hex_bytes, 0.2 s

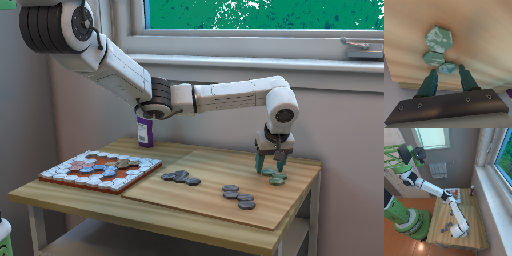R 210 466 1239, -6 89 45, -99 0 -13, 52. Base. Camera 496, -1 27 96, 100 2 0

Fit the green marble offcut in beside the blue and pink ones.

809807802800800800BC5800800800
